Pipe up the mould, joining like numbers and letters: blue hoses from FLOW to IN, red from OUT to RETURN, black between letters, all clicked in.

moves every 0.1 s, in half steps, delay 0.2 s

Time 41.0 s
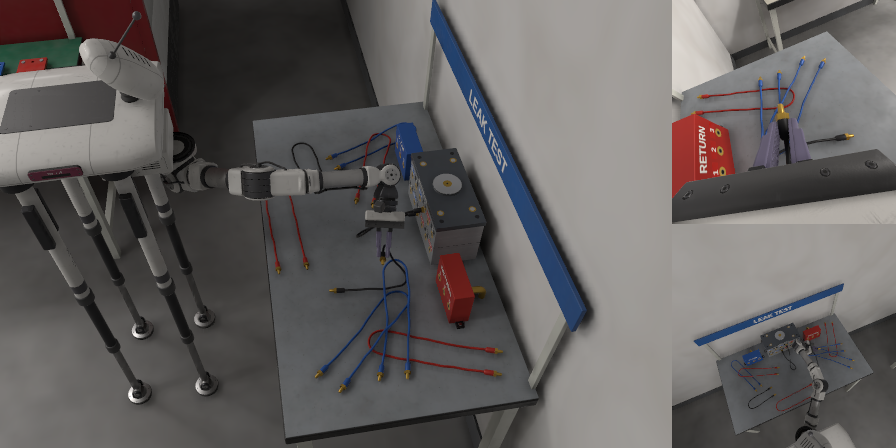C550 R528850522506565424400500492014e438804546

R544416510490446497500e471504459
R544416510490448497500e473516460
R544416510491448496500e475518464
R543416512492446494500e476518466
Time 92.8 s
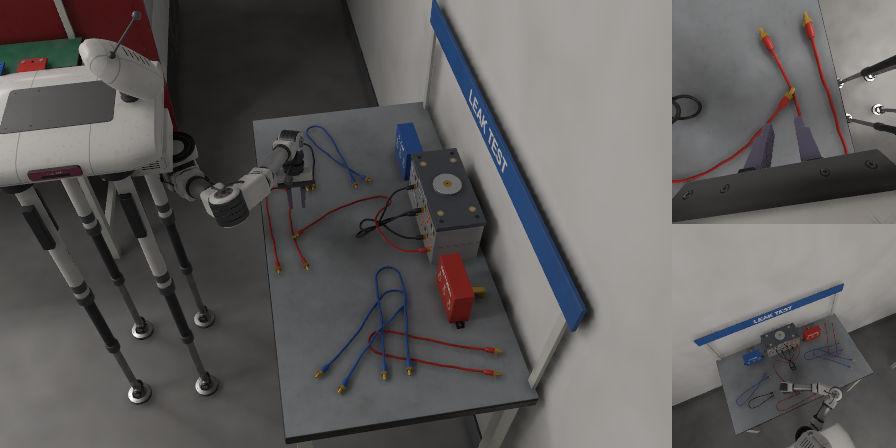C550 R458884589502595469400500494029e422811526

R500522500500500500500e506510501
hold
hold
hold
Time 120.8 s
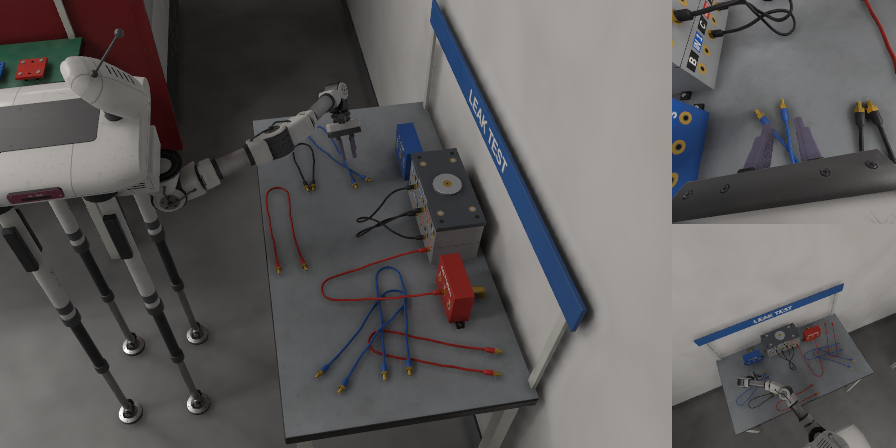C550 R503886649518576438404499472029e447827608

hold
hold
hold
R503510484
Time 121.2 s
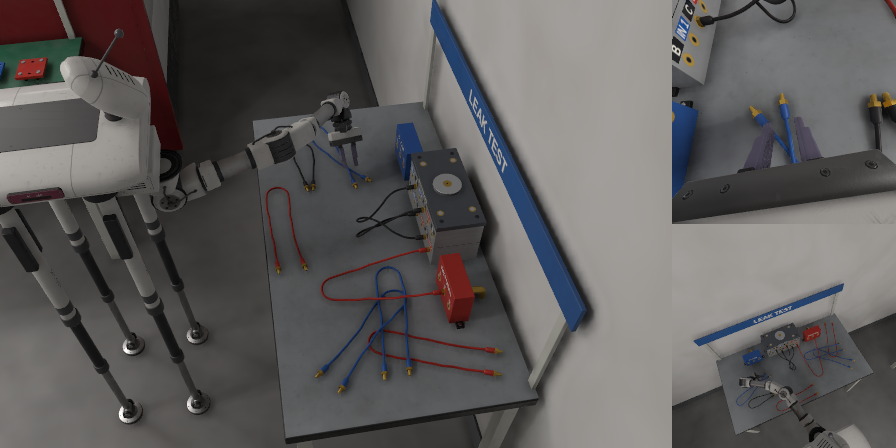C550 R503891648519576438404500471029e447828608

R508520470
R510528461
R508532460
R508534470
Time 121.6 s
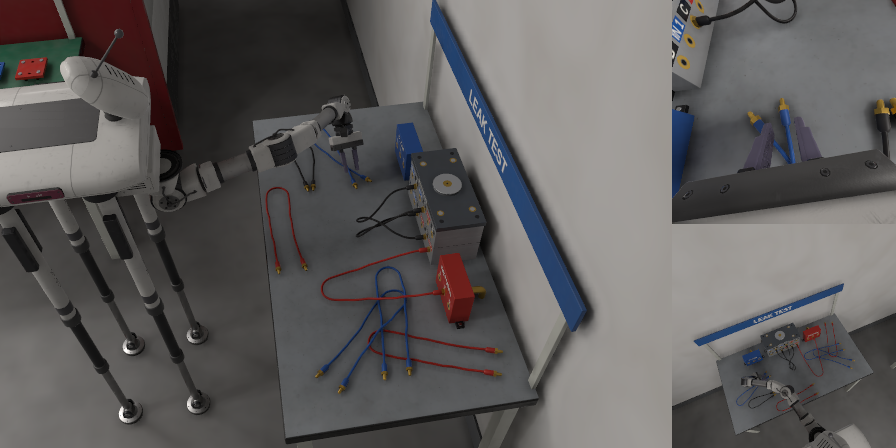C550 R505895643519577438404500471029e449829603

R504530482
R502524492
R502518496
R501510498
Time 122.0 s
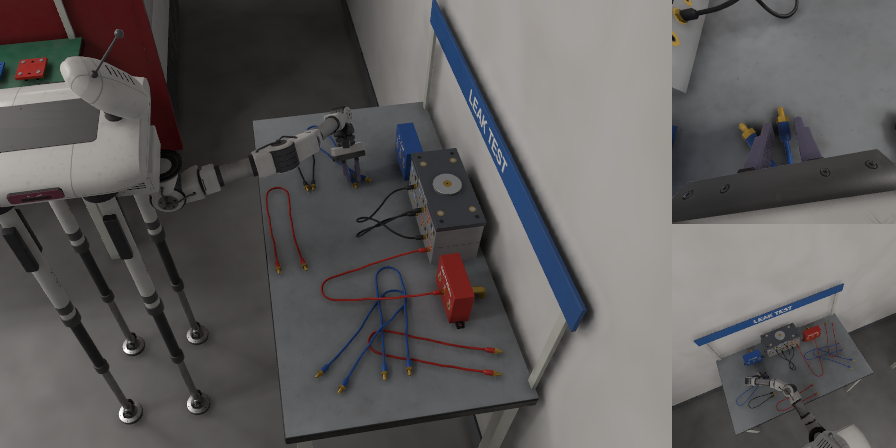C550 R506901638519577438404500471029e451831599

hold
hold
R500506500502500501471
hold
hold
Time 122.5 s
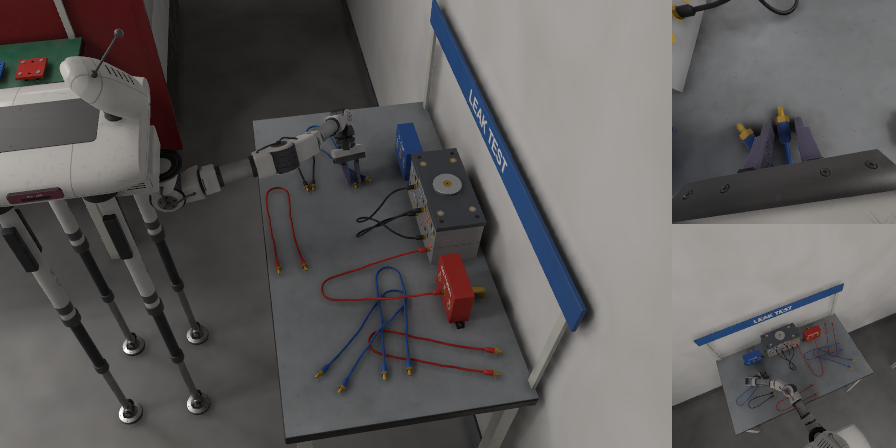C550 R506902638519577439404500471029e451832599

hold
hold
hold
hold
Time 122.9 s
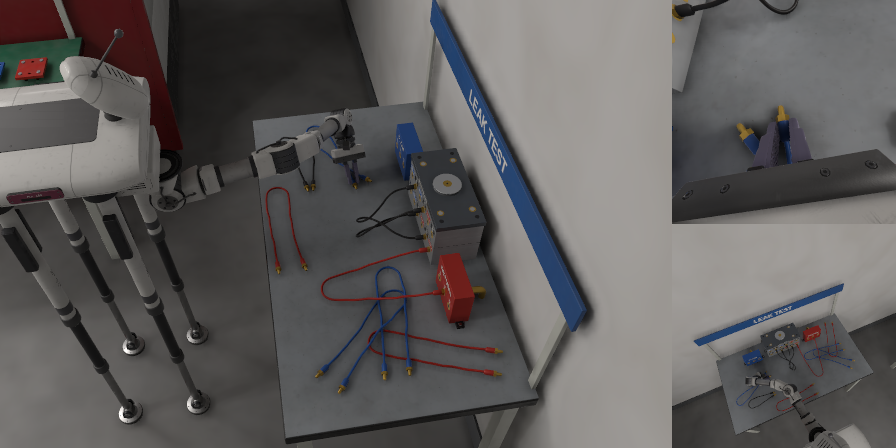C550 R506902638519577439404500471014e451832599

hold
R500492500
R497464505
R497432514500494500500
R499408524498486499500
R505416531497474501500
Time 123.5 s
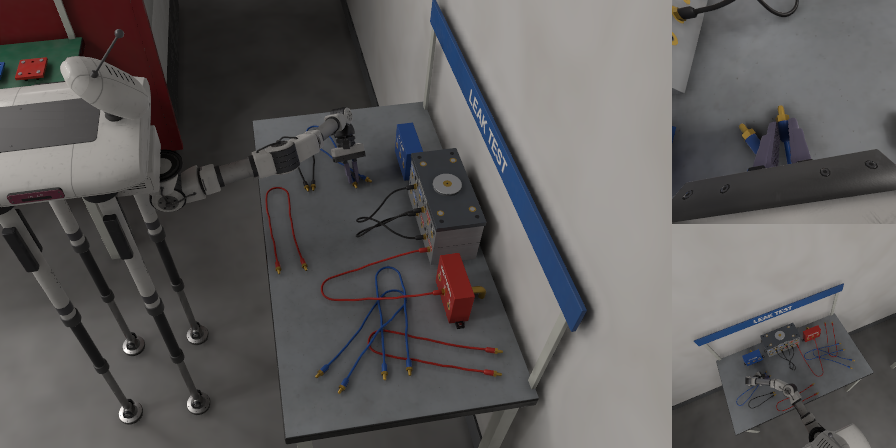C550 R506897639519577439404500471014e450827599

R511442537497460501500
R517470539498452499500
R517486537499448497500
R517492537499446497500
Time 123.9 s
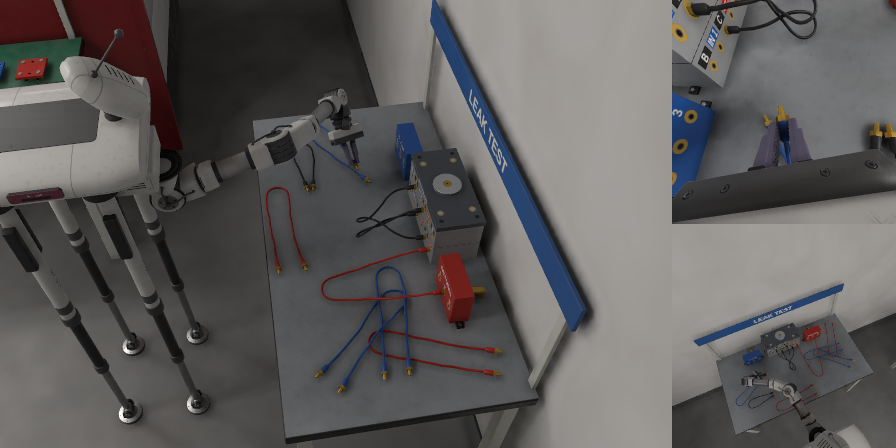C550 R508881647535576445416499445014e448818599

R517496537499448497500
R518496540499448497500
R518496540498448499500
R517494539499446497500
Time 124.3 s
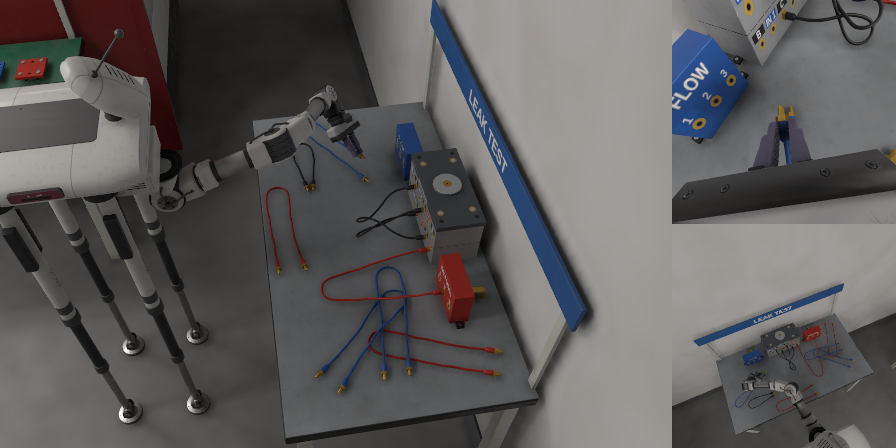C550 R511880654553575460440500420014e448814595

R515494538499446497500
R518498542499448497500
R524502543499448497500
R537514538501452498500
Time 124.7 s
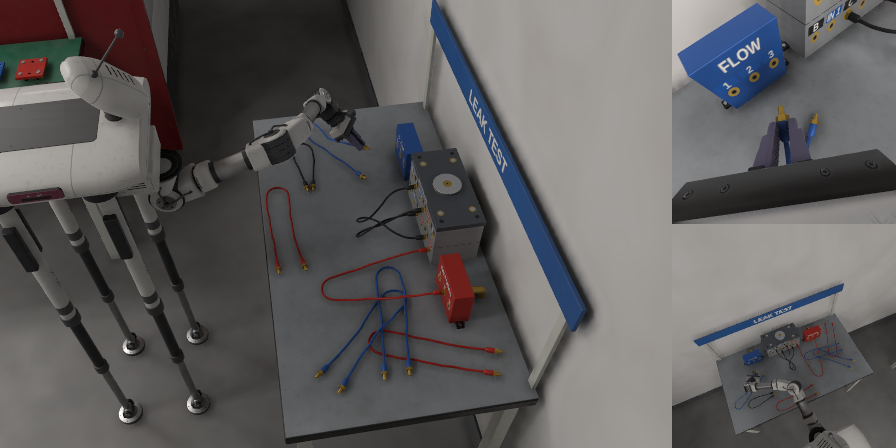C550 R515879664567573487481499402014e449812589

R554528531501462498500
R562538523501474498500
R559540515501484498500
R551534509501492498500
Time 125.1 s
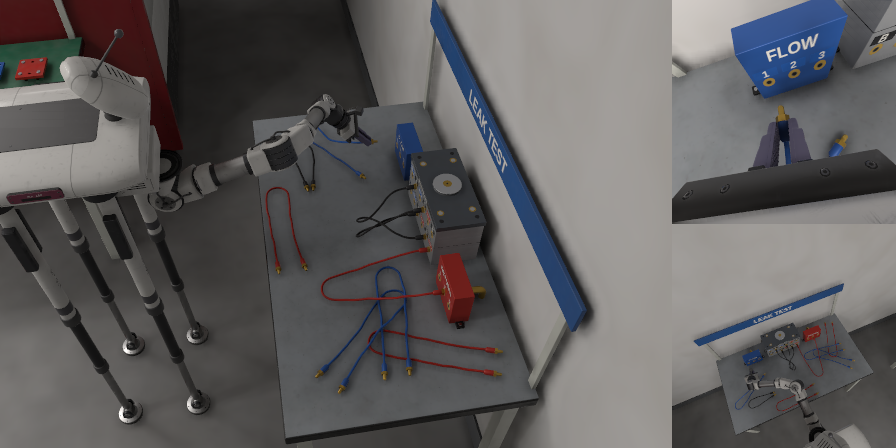C550 R524883671568573505508499400014e451818587

R543528508500496500500
R531520504500496500500
hold
hold
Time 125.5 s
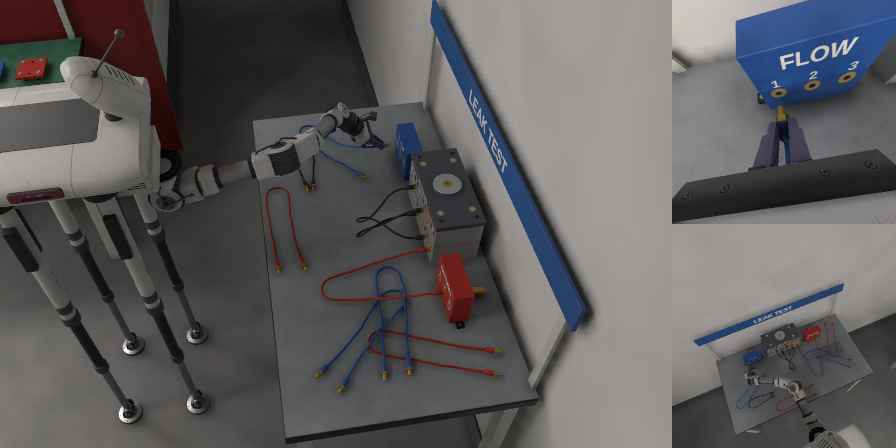C550 R534890673568573510515499401014e452825591

hold
hold
R500502500
R500502500
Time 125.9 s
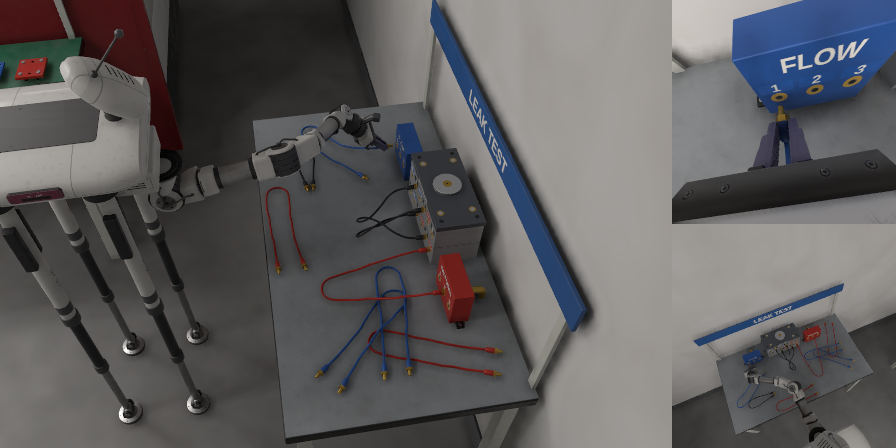C550 R535891673568572510516499401014e452826591

hold
hold
R511500501
R520500501
R520502501
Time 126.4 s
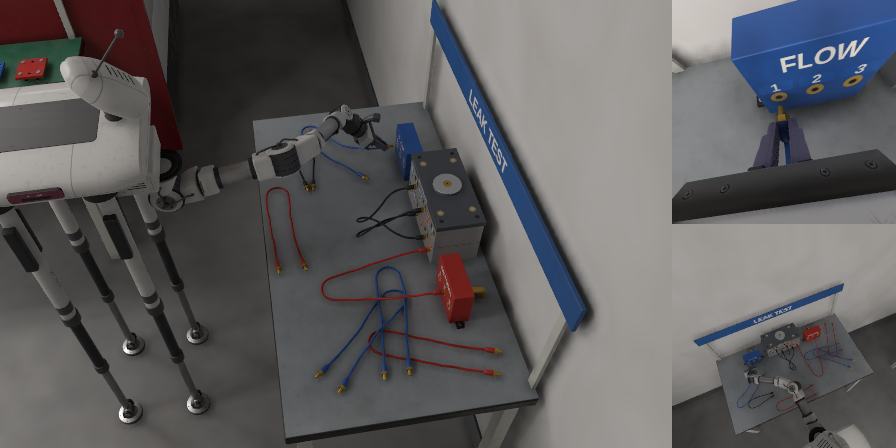C550 R535891673568572510516499401014e452826591

R517500502
R514498503
R513498502
R509500500
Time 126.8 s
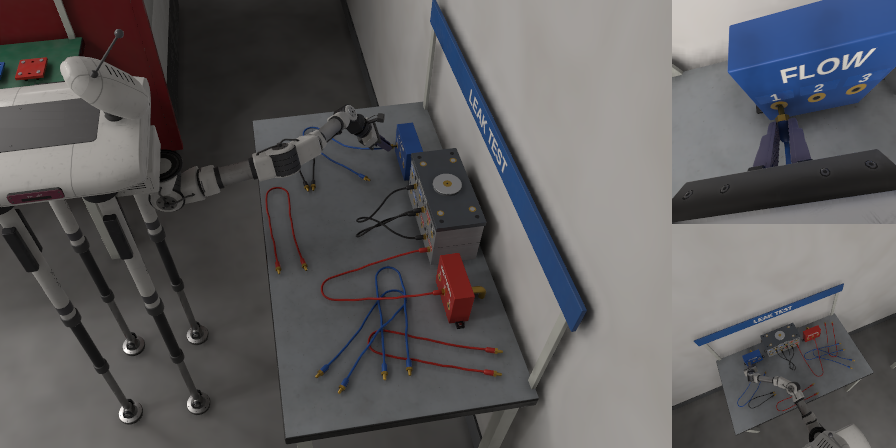C550 R539891674568572510516499401014e452828594

hold
hold
R517502502
R530502503
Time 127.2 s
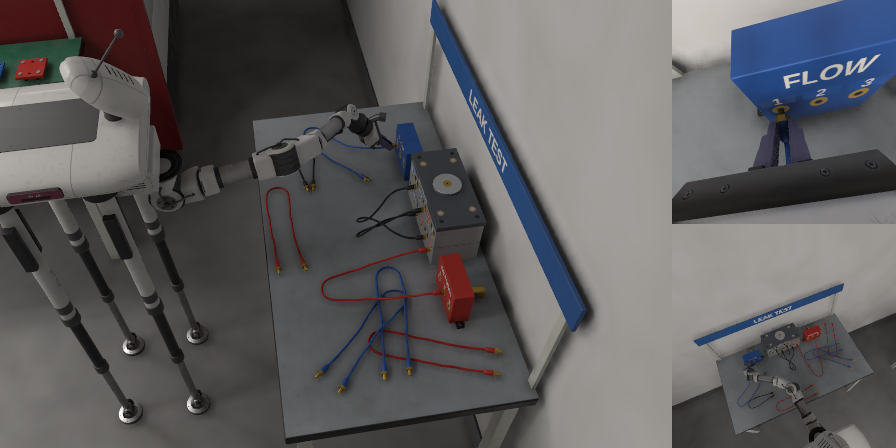C550 R540891674568573510516499401014e452828594

R532502502
R535502501
R532504502
hold
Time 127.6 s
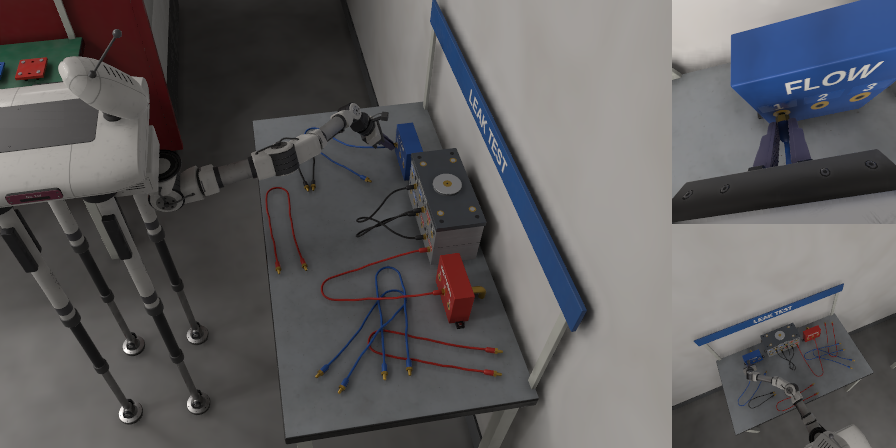C550 R542891674566574509515499401014e451831597

R515504501
R507504499
R503504499
R499504497
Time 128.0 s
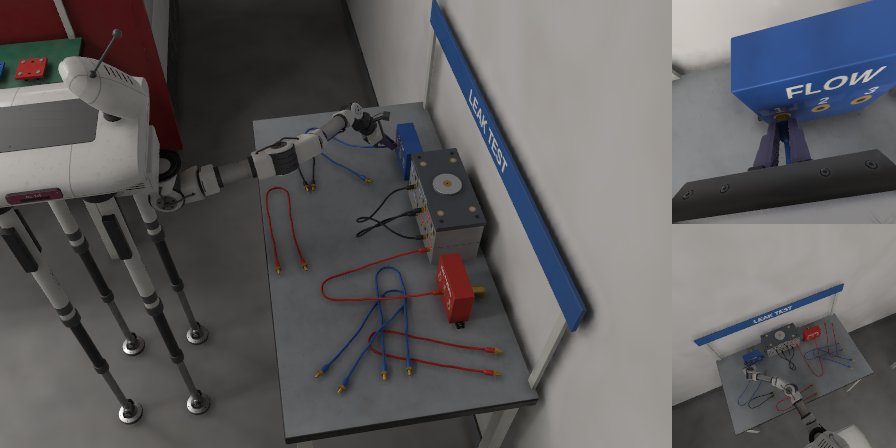C550 R542891675567574510515499401014e451830596

hold
hold
R500500500500500500500
hold
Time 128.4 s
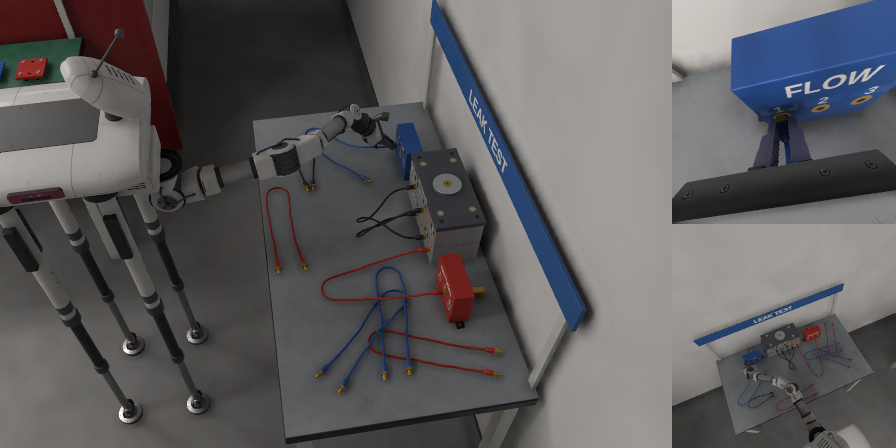C550 R542891674568573511516500401014e452830595

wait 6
R500500500500500500515
hold
hold
hold
hold
hold
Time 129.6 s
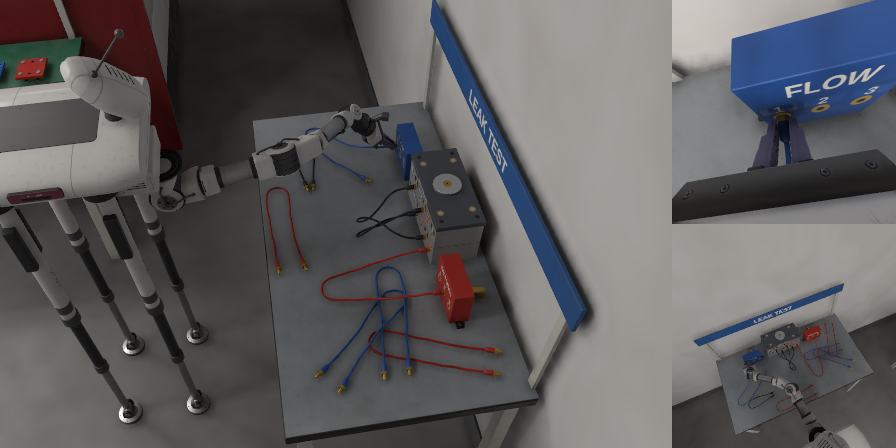C550 R542891674568573511516500401029e451830596

hold
R490486497
R476466495
R454446489500508500500
R434434479500518500500
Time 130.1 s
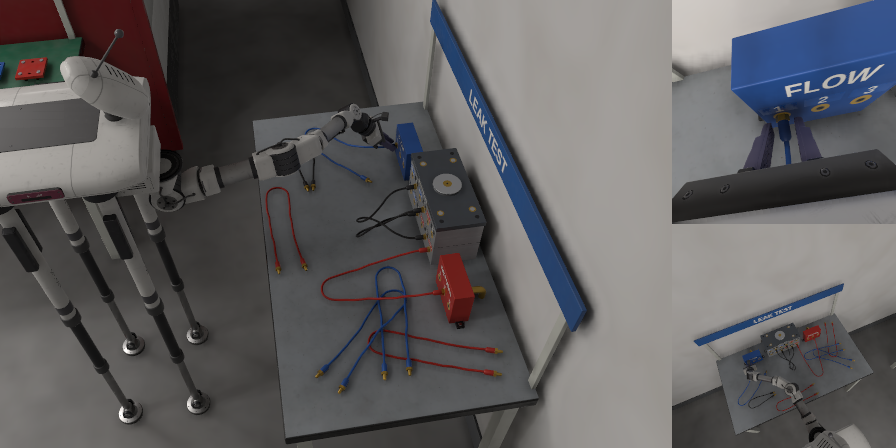C550 R540887674568573511516500401029e452827593

R426446469499530502500
R431474460500544504500
R439498457500554504500
R441508456500556504500
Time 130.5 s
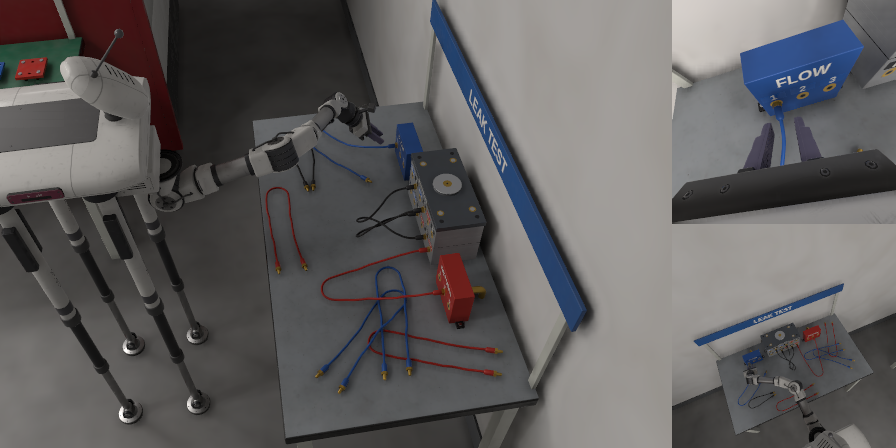C550 R527877669568573499499500400029e450815588

R441512456500556504500
R443512457502556505500
R451526459503552504500
R465548458501546503500
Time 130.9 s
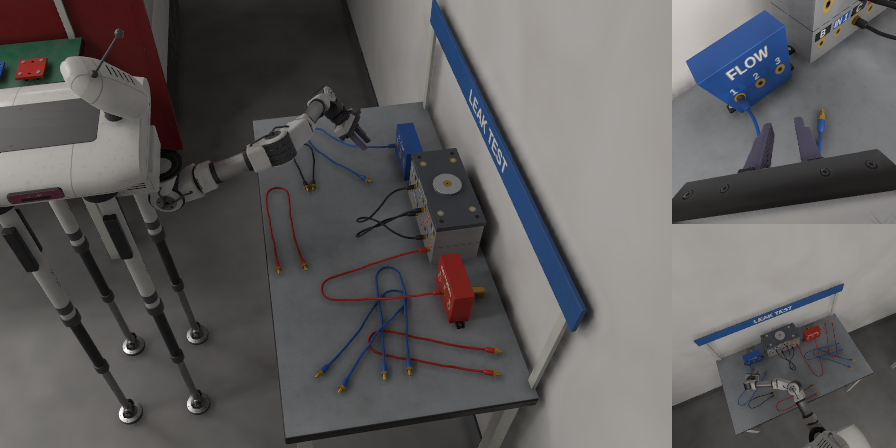C550 R515878659561575473460500409029e449814592

R481560466501534503500
R497554479501520503500
R503536490
hold
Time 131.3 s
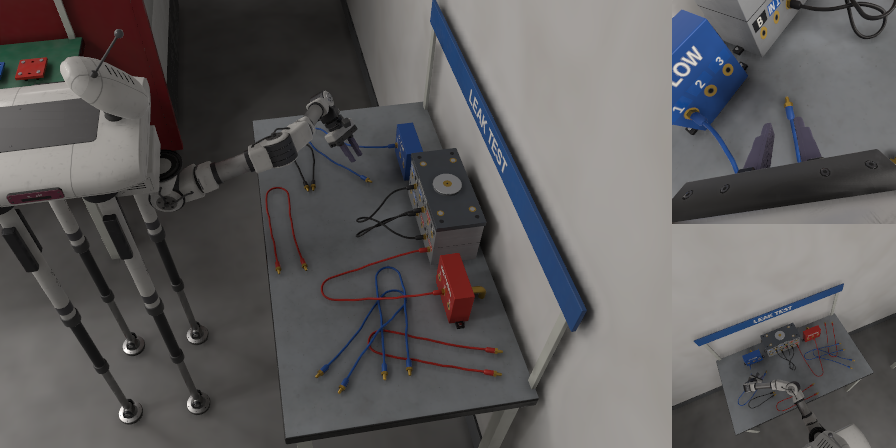C550 R508888651549576458435500424029e450820593

hold
R500500500
hold
R504502497
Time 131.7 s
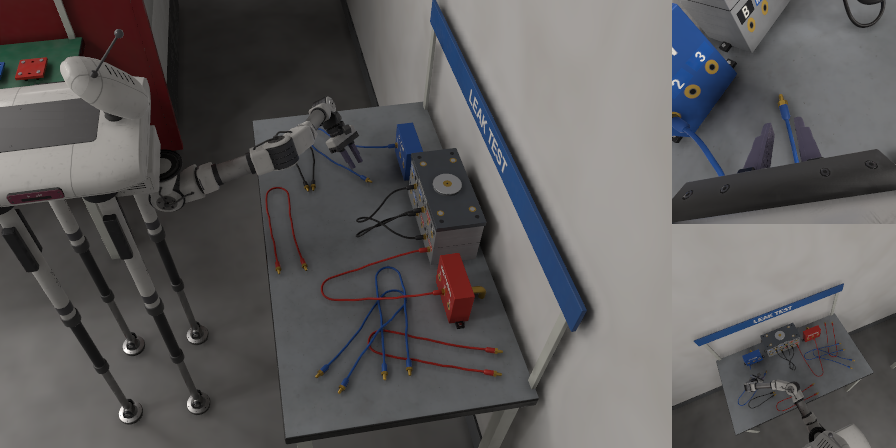C550 R509891650548576457433500425029e450821594

R512512488500498500500
R521522479500494500500
R527530473500492500500
R527532471500492500500
R519532478
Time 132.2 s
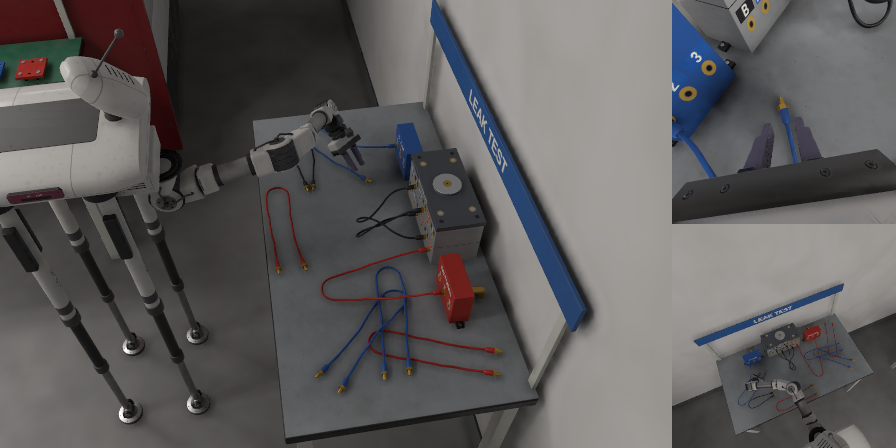C550 R513895646550576459436500423029e451823590

R512530488
R507524495
R504518497
hold
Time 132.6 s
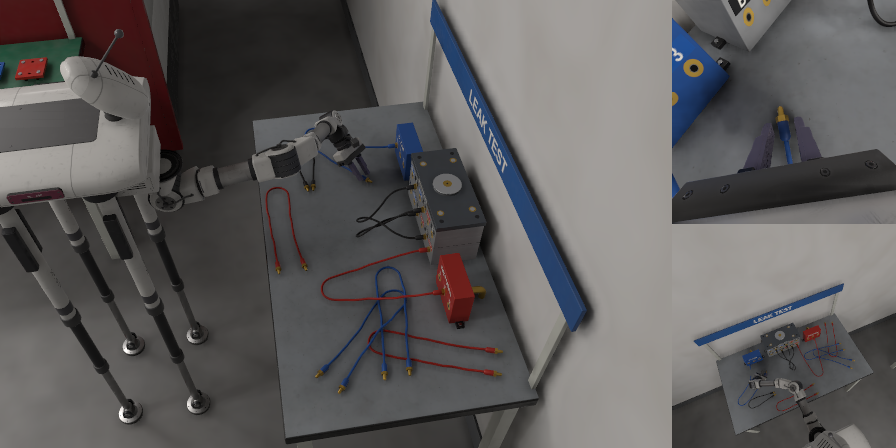C550 R516901643550577460438500422029e452826588

R500506500
hold
hold
R500506500499500502471
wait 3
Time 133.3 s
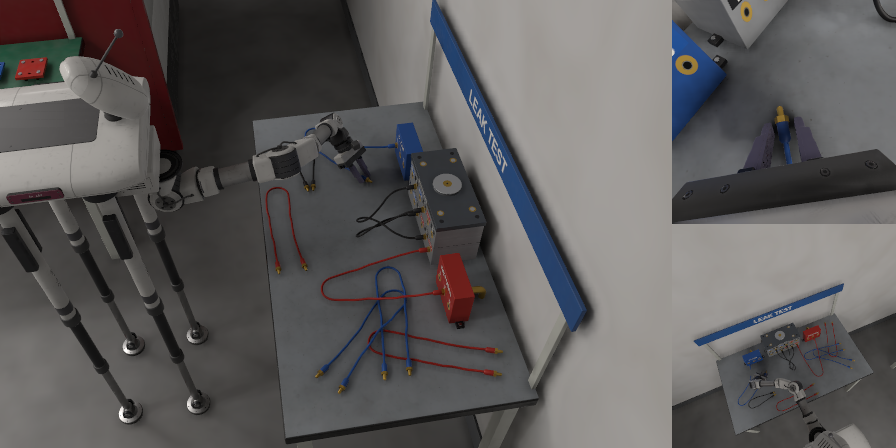C550 R516902643550576460438500422029e452826589

hold
hold
R499500497
R496478500
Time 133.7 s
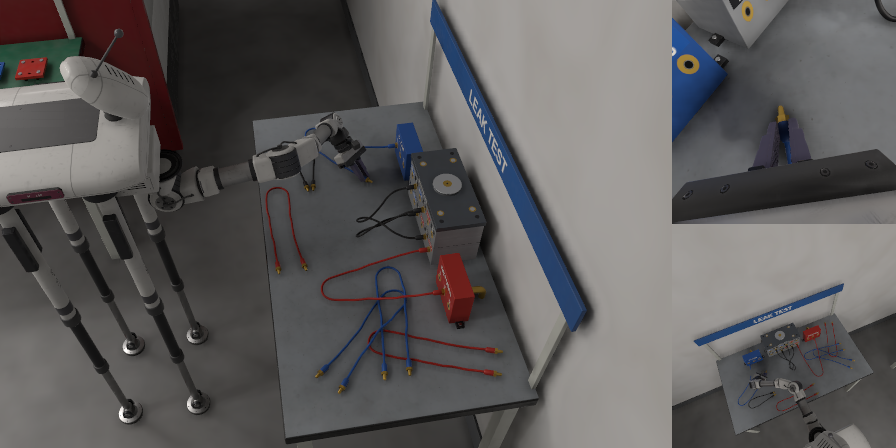C550 R516902644551576460438500422014e452827589

R494448504500498500500
R490416502497494501500
R489402495491488505500
R494410479485476508500e486434473
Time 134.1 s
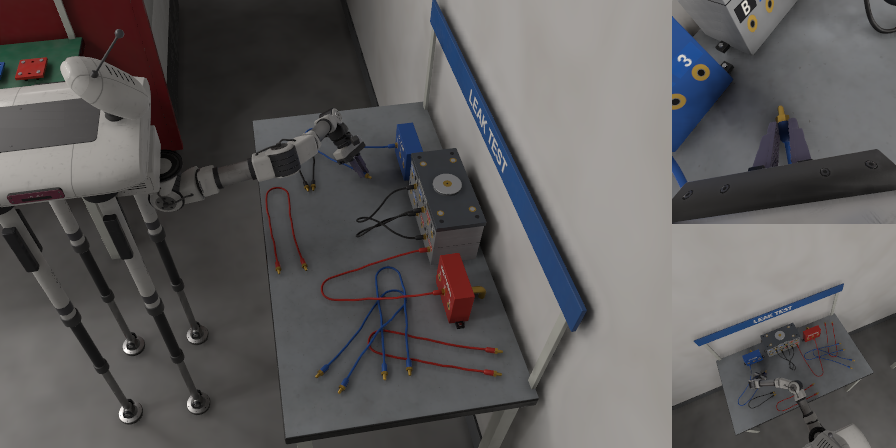C550 R515892644551576460440499420014e452820587

R501428461477464511500e487442458
R506446452472460511500e494468444
R511458450471458508500e500492436
R511466450471458506500e502504432
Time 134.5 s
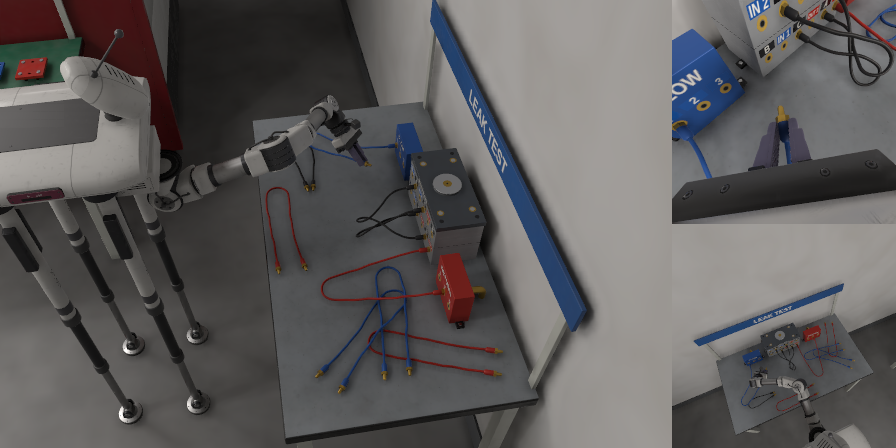C550 R515876637555574461461482410014e449809578

R512466448470458503500e498504430
R517470446470458503500e493498432
R526480446471460499500e491504431
R538504449477466498500e494512444
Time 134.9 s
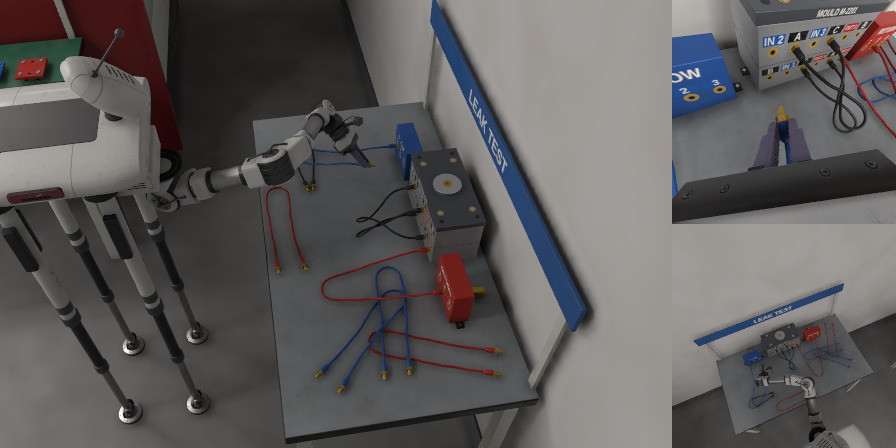C550 R518868625565567465491461409014e449809563

R547530454483476498500
R544542464489486499500
R540544473496492500500
R541544475498496499500
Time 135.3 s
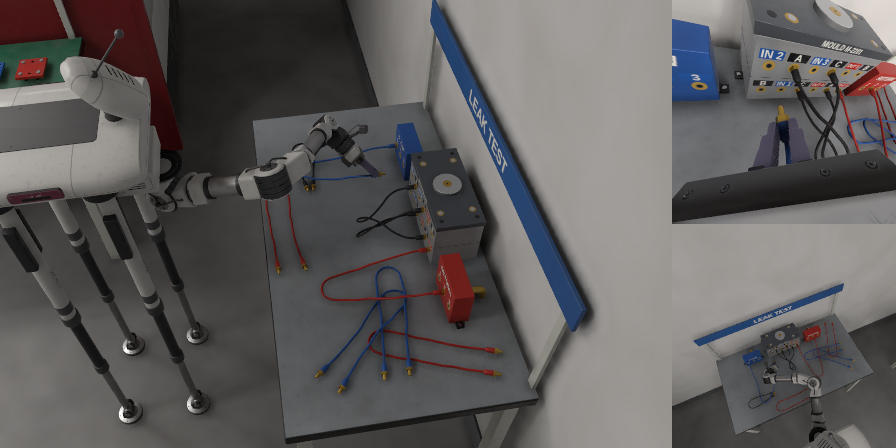C550 R528874615572562469508448415014e448813554

R541546475498496499500
R538544476496496498500
R538544476496496498500
R538544476498494499500
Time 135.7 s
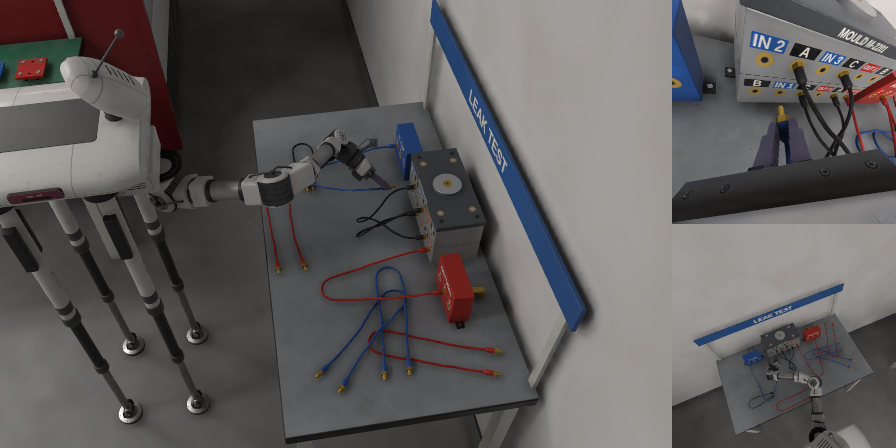C550 R535883610573561470510447416014e450819553

R537544478498496499500
R532536480498496499500
R525528485498496499500
R513512491
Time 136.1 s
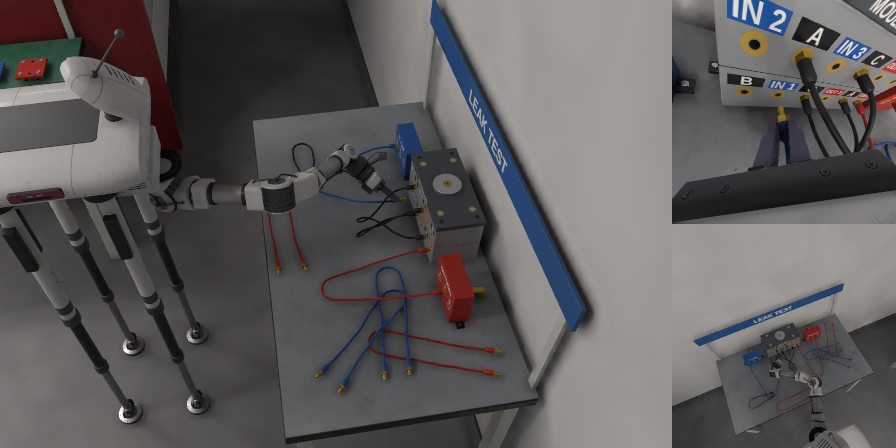C550 R543892606574560471513445417014e451825553

R504504497
hold
hold
R510500503
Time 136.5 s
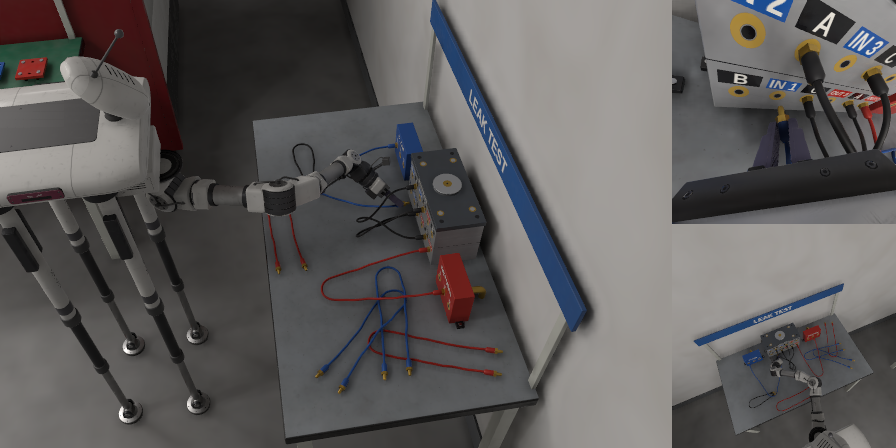C550 R545894605575560472513445418014e451827553

R522498506
R522498506
R517498506
R514500503
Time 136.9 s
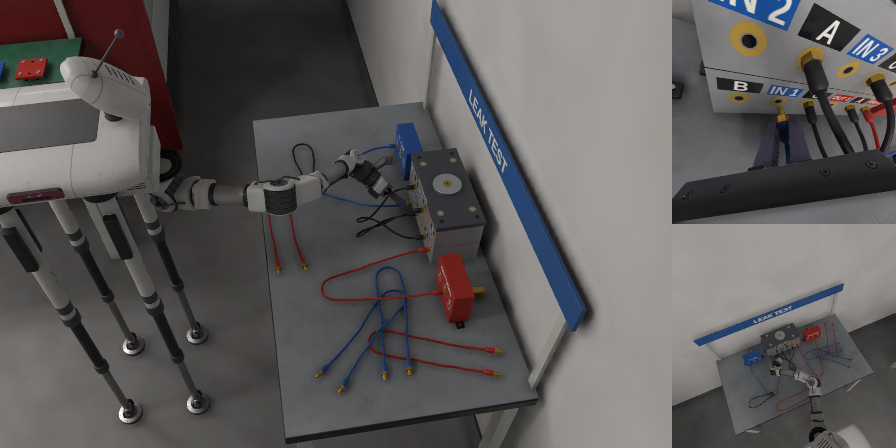C550 R549894605575560472513445418014e452828555

R513500502
hold
hold
R517500502
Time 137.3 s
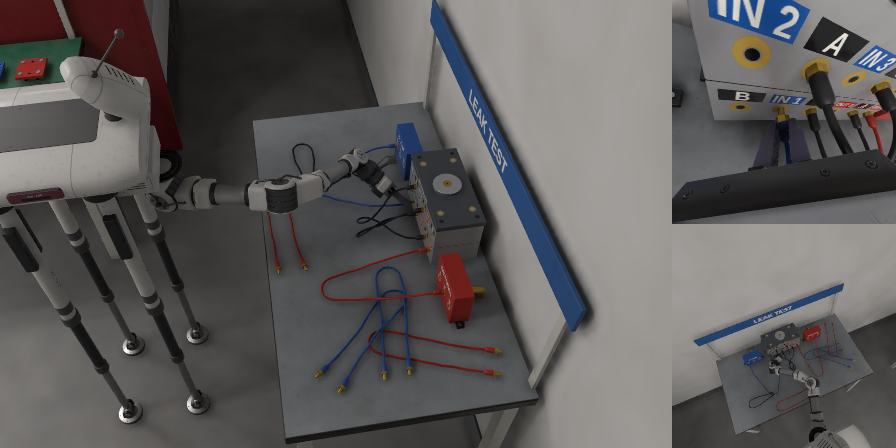C550 R550894606575560471513445418014e452829556

R530500503
R534500503
R536500504
R536500504
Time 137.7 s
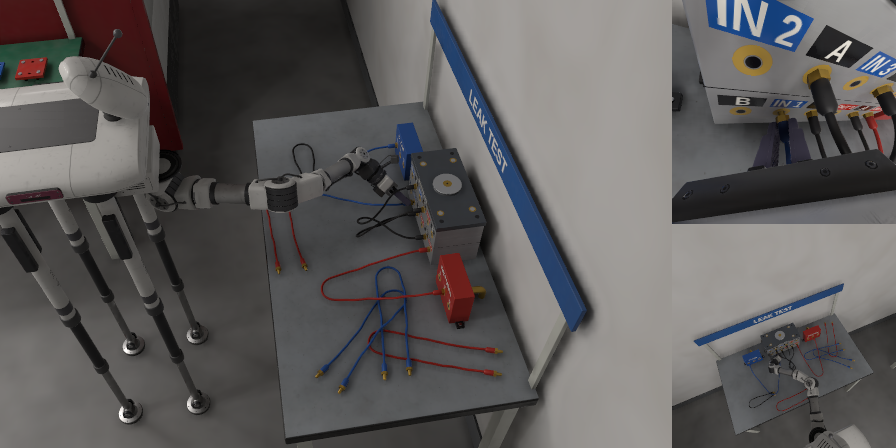C550 R552893606573561470513445418014e453830559

R532502502
R521502502
R510502498
R505502498
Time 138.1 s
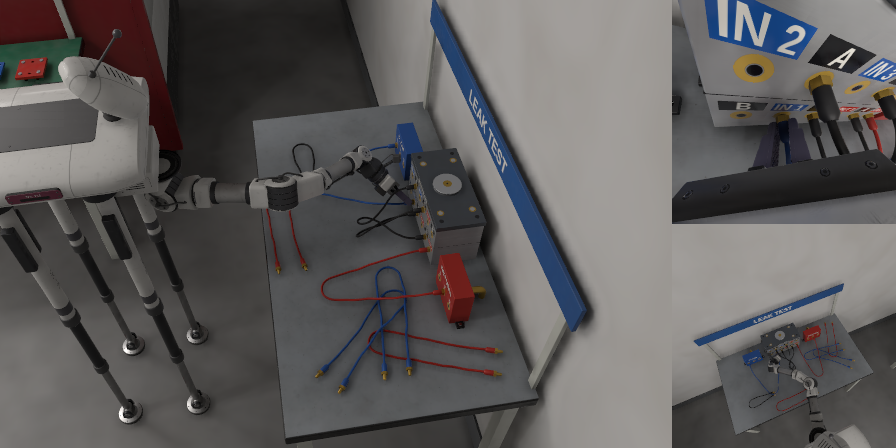C550 R553893607573561470513445418014e453830560

R504502497
R503502499
hold
hold
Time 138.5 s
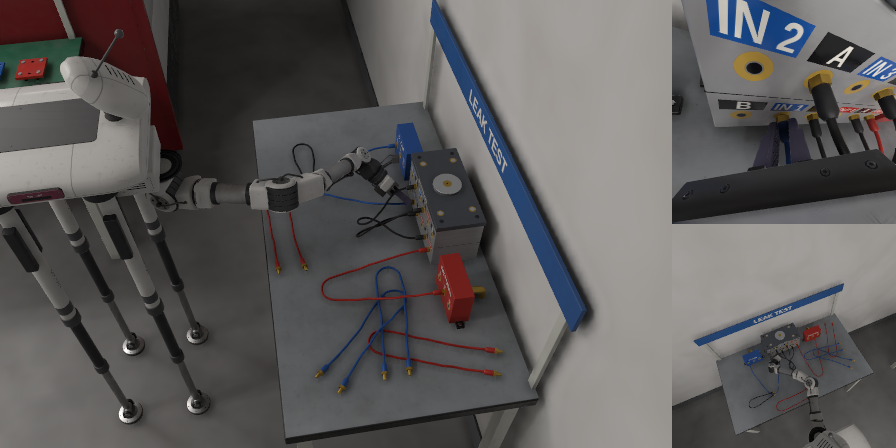C550 R553893607574560471513445417014e453829558

R512504499502494492500
R521504499502490487500
R529504501501492489500
R533504500
R533504500
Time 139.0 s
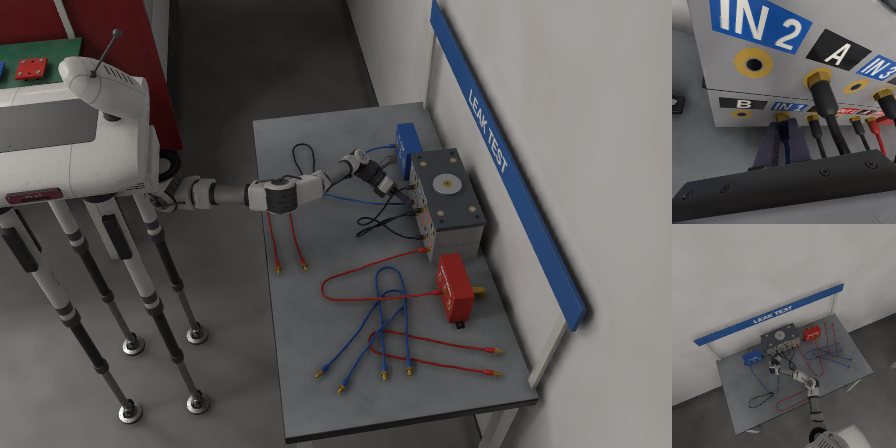C550 R553893607577558473513445417014e452830557

R531504500
R519506498501494494500
R506506496
R500506496
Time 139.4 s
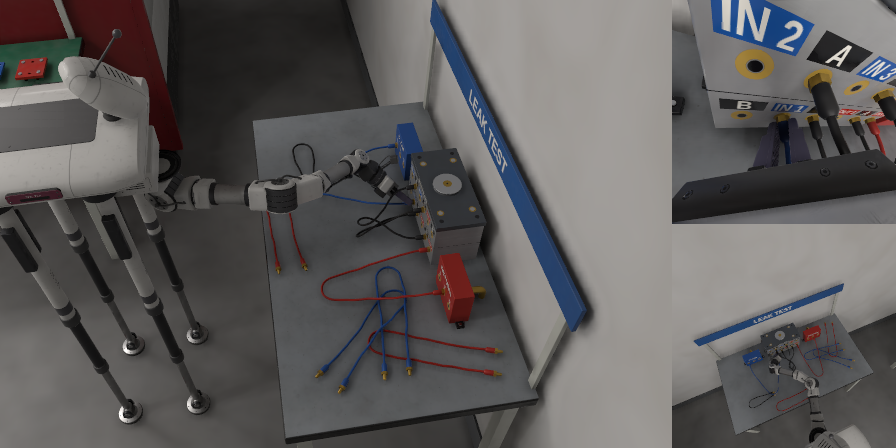C550 R553893607577557473513445418014e452830557

R498506495
hold
hold
R500500500500500500500
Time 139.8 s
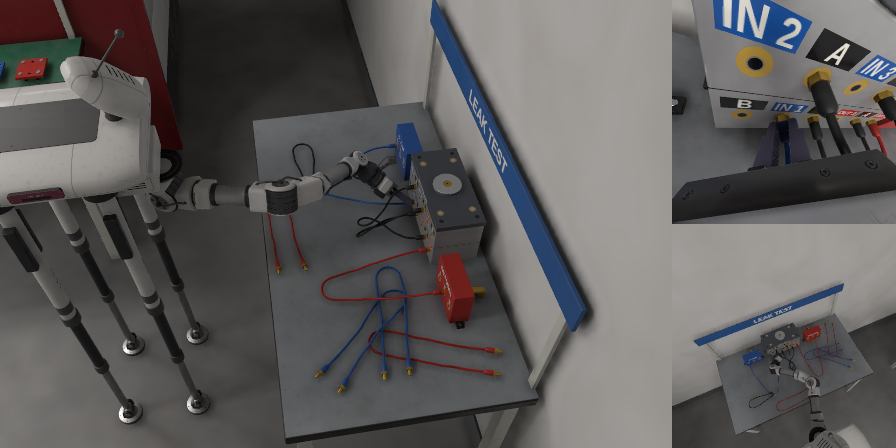C550 R553893607579556475513445418014e452830555

hold
hold
hold
R500500500
hold
hold
hold
R500500500500500500515
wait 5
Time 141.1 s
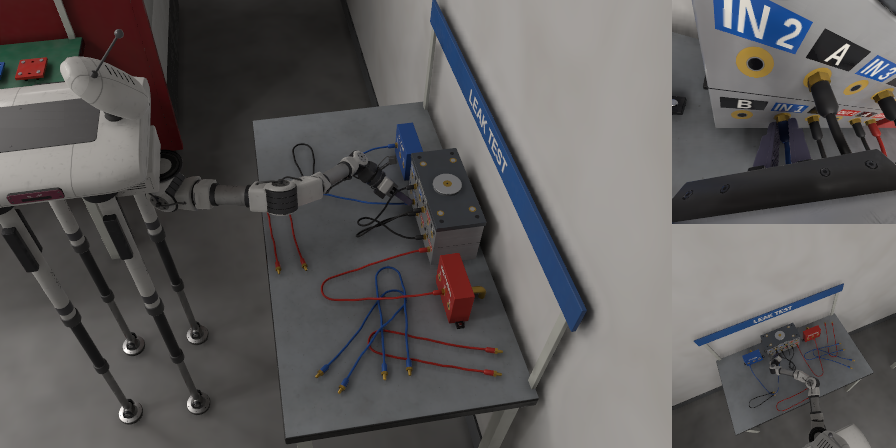C550 R553893607579556475513445418027e452830556

R500500500
R491490505
R478476514
R465454525
R455434538
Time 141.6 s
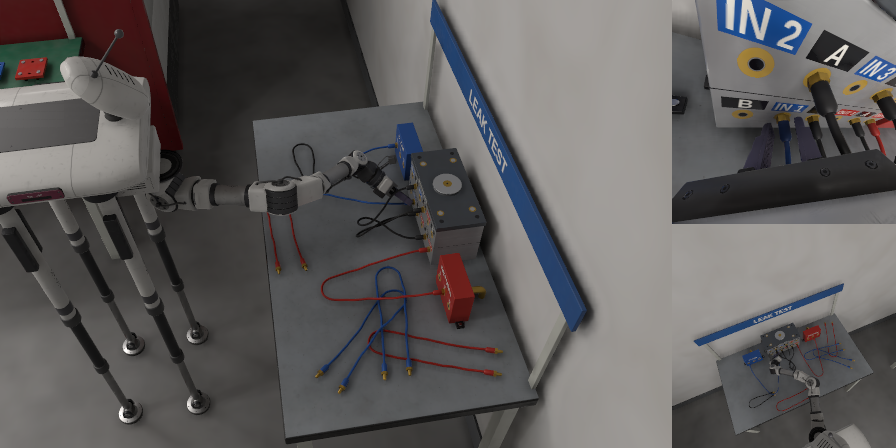C550 R551891608579556475513445418029e452828555

R444422546501502498500
R435422551503506499500
R425440550507518503500
R413464547513532504500
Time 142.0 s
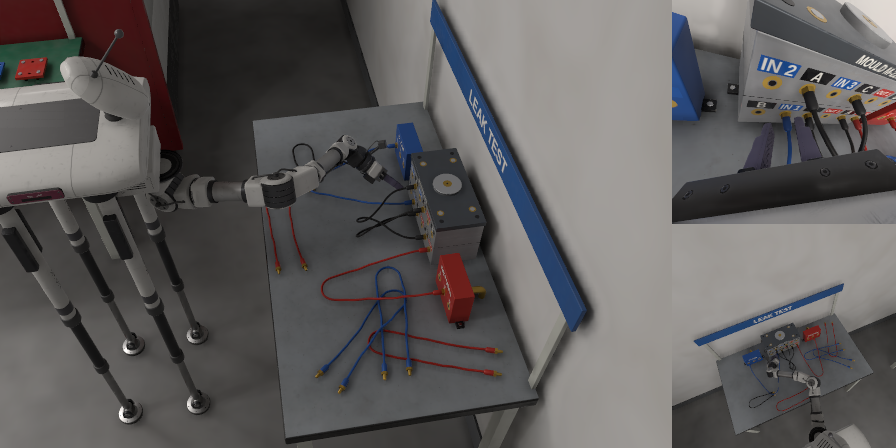C550 R541877616579555474512445417029e450818556

R406490543518544504500
R404506538519550502500
R406516534520552501500
R408518533521552502500e503502557
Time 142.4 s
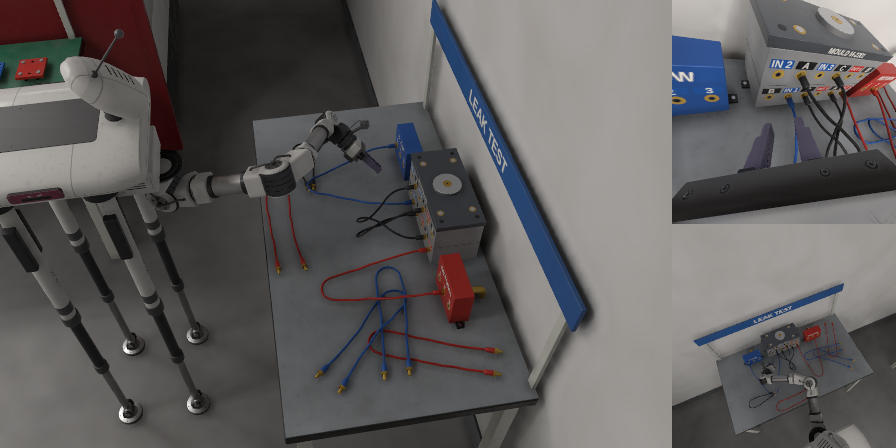C550 R522871625570561462491454411029e451816566

R407518535521552499500e498488559
R407516535520552496500e493474561
R407518537521550494500e489470559
R407516537520550492500e485470557
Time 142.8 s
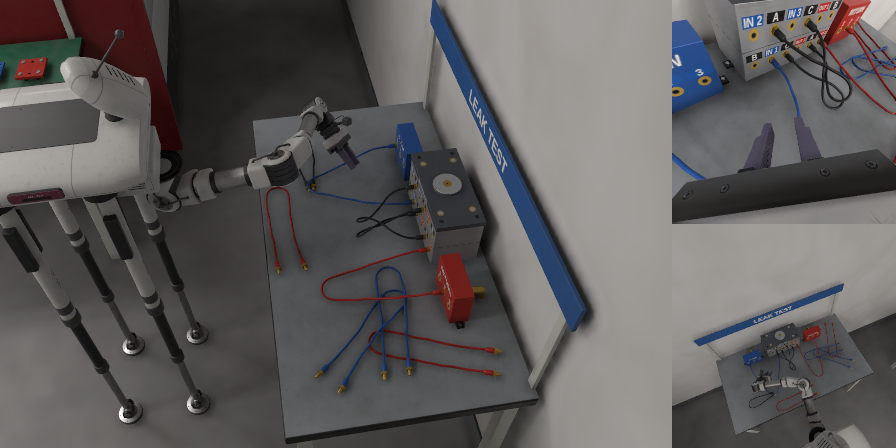C550 R502874632553567448458468415029e451815578

R407516537520552492500e488484552
R408514538518550491500e487486549
R409514536516550490500e488488548
R409516536515550487500
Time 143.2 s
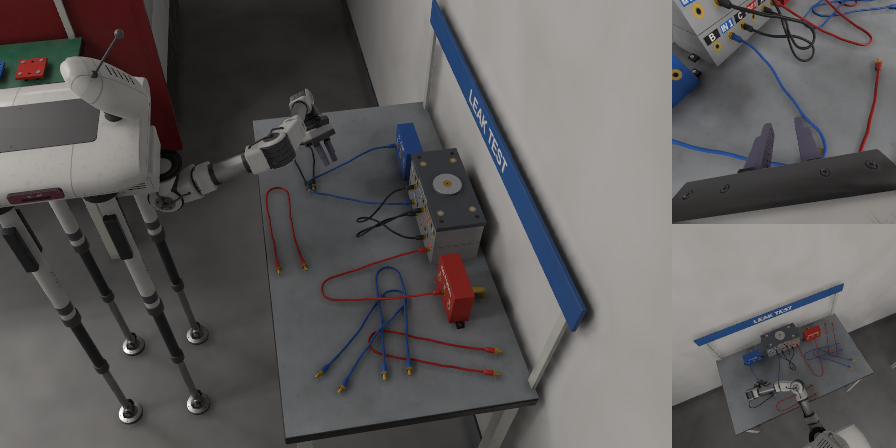C550 R481877640536572441427483434029e448810589

R422530529513544486500e492502534
R439552515510536489500e492502530
R463556502506526492500
R486552493504514497500
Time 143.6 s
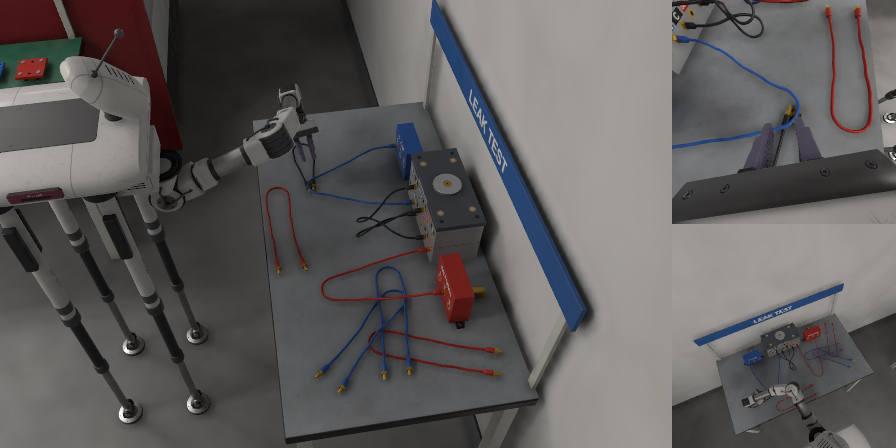C550 R463882646524575439408497461029e446809597

R498536490
hold
R500502500
hold
